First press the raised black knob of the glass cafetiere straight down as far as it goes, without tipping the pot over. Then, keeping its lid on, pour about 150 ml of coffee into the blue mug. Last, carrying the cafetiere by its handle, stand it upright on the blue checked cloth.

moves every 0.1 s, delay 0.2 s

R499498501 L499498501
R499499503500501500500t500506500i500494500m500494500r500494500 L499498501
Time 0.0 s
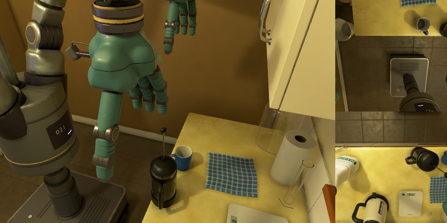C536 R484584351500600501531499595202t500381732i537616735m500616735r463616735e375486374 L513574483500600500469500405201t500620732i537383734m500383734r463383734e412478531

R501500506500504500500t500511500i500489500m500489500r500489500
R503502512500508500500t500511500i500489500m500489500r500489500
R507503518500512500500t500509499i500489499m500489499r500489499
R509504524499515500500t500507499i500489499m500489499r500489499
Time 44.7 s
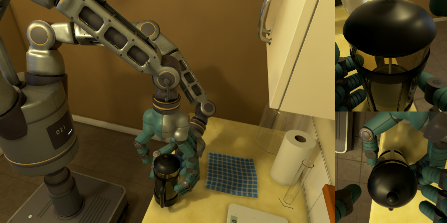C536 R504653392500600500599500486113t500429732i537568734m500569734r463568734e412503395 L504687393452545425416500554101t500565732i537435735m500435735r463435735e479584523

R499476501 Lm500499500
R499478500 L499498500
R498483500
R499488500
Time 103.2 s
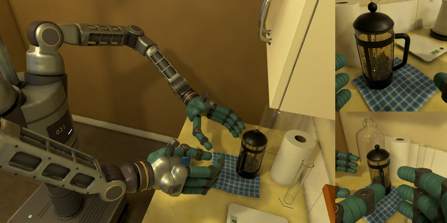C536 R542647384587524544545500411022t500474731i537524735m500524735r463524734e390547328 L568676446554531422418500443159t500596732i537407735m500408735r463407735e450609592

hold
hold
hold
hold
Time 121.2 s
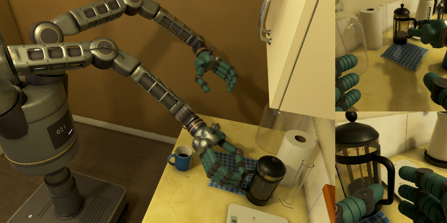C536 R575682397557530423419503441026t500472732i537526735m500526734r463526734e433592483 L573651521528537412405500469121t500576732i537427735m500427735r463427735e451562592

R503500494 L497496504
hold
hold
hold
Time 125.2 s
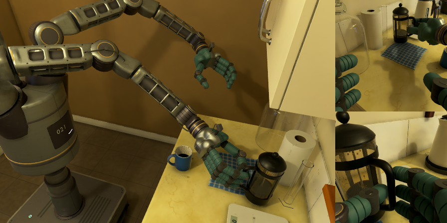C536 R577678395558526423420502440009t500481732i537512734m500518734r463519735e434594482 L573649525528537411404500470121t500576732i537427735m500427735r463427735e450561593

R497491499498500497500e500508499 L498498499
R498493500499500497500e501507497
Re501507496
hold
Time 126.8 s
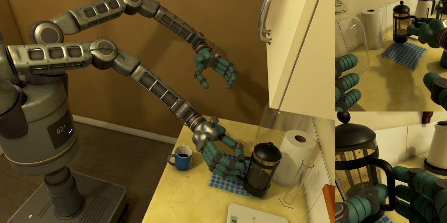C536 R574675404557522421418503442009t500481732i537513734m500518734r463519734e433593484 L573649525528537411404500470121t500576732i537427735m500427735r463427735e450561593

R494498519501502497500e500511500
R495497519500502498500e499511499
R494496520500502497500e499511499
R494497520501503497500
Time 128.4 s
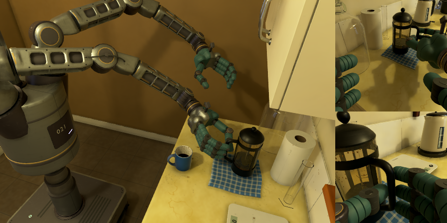C536 R568678431548524416413507452009t500481732i537513734m500518734r463519734e431599486 L573649525528538411405500470121t500576732i537427735m500427735r463427735e450561593

hold
hold
hold
hold
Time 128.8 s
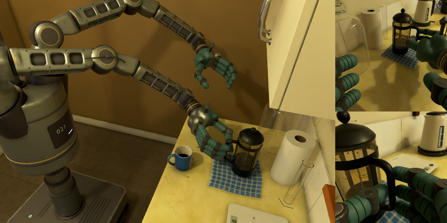C536 R568679431548524416413507452009t500481732i537513734m500518734r463519734e431600485 L573649525528537411405500470121t500576732i537427735m500427735r463427735e450561593

R498495499499500498500
R498495498
hold
hold
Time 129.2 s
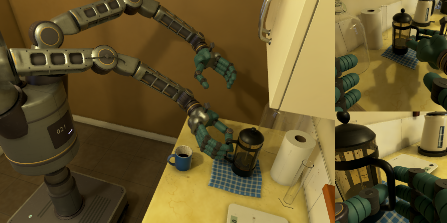C536 R568679431548523416413507452009t500481732i537513734m500518734r463519734e431600485 L573649525528537411405500470121t500576732i537427735m500427735r463427735e450561593

hold
hold
R498497500
hold
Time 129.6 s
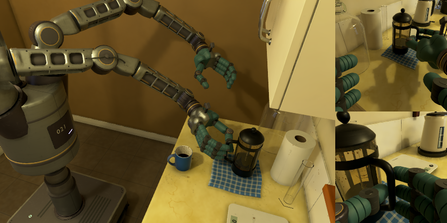C536 R568679430548523416413507452009t500481732i537513734m500518734r463519734e431600485 L573649525528537411404500470121t500576732i537427735m500427735r463427735e450561593

R498498499
R497499499
R497500499
R498500499
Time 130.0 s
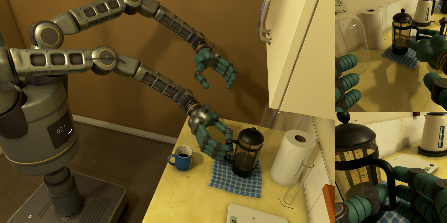C536 R569679431548523416413507452009t500481732i537513734m500518734r463519734e431601485 L573649525528537411405500470121t500576732i537427735m500427735r463427735e450561593

R498499499500500498500
R498499499
R498498499
R498498499
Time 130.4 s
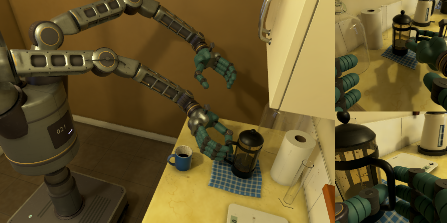C536 R568681431548524416412507452009t500481732i537513734m500518734r463519734e432603484 L573649525528537411405500470121t500576732i537427735m500427735r463427735e450561593

R497498499i500495498r500486495
R497498499
hold
R498497499
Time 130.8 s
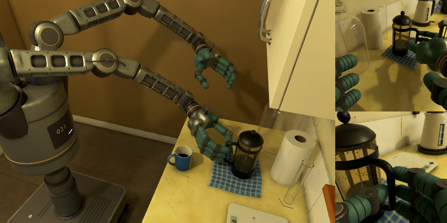C536 R568682431548524416412507452009t500481732i537513734m500518734r463519734e432603484 L573649525528537411405500470121t500576732i537427735m500427735r463427735e450561593

hold
hold
hold
R498497499
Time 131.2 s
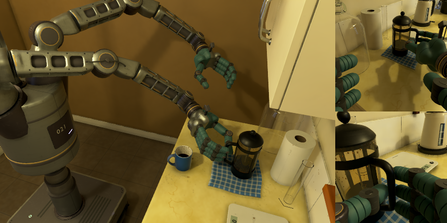C536 R568682431548524416412507452009t500481732i537513734m500518734r463519734e432604483 L573649525528537411405500470121t500576732i537427735m500427735r463427735e450561593

hold
R497498499
hold
hold
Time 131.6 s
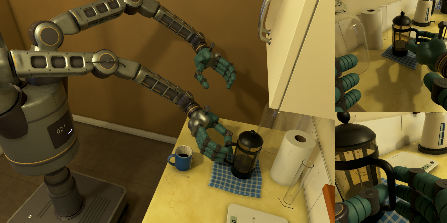C536 R569683431548524416412507452009t500481732i537513734m500518734r463519734e432604483 L573649525528537411405500470121t500576732i537427735m500427735r463427735e450561593

R498497499
hold
hold
R498496499500500499500
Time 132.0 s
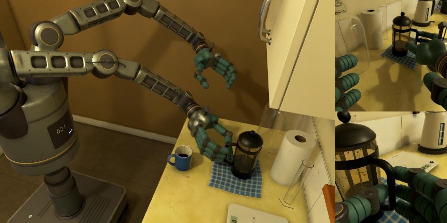C536 R568683431548524416412507452009t500481732i537513734m500518734r463519734e432605483 L573649525528537411405500470121t500576732i537427735m500427735r463427735e450561593

hold
R498496499499500500500
hold
hold
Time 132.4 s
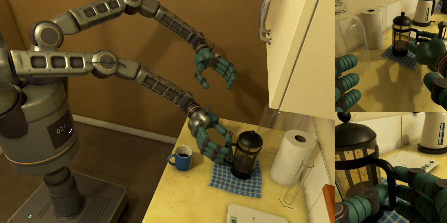C536 R568683431548524415412506452009t500481732i537513734m500518734r463518734e432605483 L573649525528537411405500470121t500576732i537427735m500427735r463427735e450561593

R498496500499500499500
hold
R498497499
R498497498500500499500
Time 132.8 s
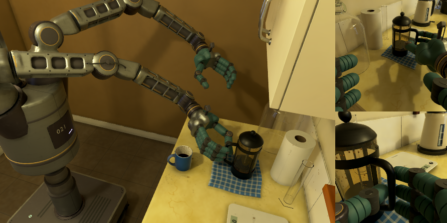C536 R569683431547524415412504452009t500481732i537513734m500518734r463518734e432605482 L573649525528537411405500470121t500576732i537427735m500427735r463427735e450561593

hold
hold
Rt500517493m500490497
Rt500515494i500496498m500491497r500488496
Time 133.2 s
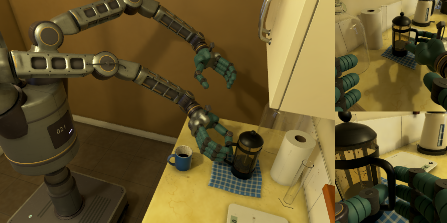C536 R569683431547524415412504452009t500481732i537513734m500518734r463518734e433606482 L573649525528537411405500470121t500576732i537427735m500427735r463427735e450561593

R498497499499499499500t500514494r500489496
Rt500513495i500497499m500492498
Rt500512496r500490497
R497497499500500499500m500493498
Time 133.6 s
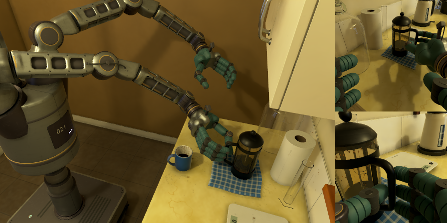C536 R569683431548524415412504452009t500481732i537514734m500519734r463518734e432606482 L573649525528537411404500470121t500576732i537427735m500427735r463427735e450561593

Rt500512496
Rr500491497
Rt500511496i500497499r500492497
Rt500509496i500498499m500494498
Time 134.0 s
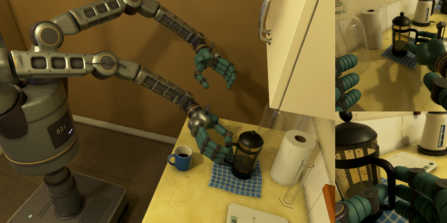C536 R569683431548524415412503452010t500481732i537514735m500519735r463518734e432605482 L573649525528537411404500470121t500576732i537427735m500427735r463427735e450561593

Rt500508497r500493498
Ri500499499m500495499
Rt500507497
hold
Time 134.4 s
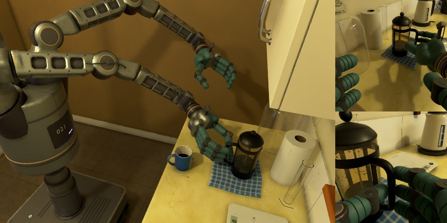C536 R569683431548524415412503452010t500480732i537514735m500519735r463518735e432605482 L573649525528537411405500470121t500576732i537427735m500427735r463427735e450561593

Rm500496498
Rt500506498r500495498
Rt500505498i500499500m500497499
Rr500496498
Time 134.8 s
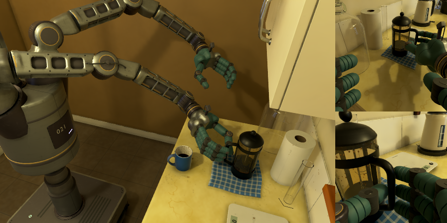C536 R569683431548523415412504452011t500480732i537515735m500519735r463518735e432606482 L573649525528537411405500470121t500576732i537427735m500427735r463427735e450561593

Rt500504499i500500499r500496499
R498497499m500497499r500497499
hold
Ri500499500
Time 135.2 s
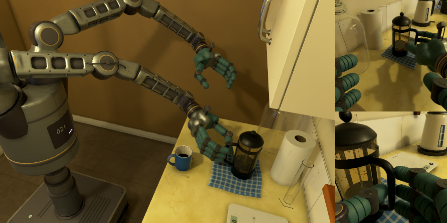C536 R569683431548523415412504452011t500480733i537515735m500519735r463518735e432606482 L573649525528537411405500470121t500576732i537427735m500427735r463427735e450561593

R498498498500500502500t500503499i500499500m500498499r500498499
Rt500501500i500499500m500499500r500499500
Rt500499500i500500499m500501500r500501500
Rt500498500i500501500m500501500r500502500
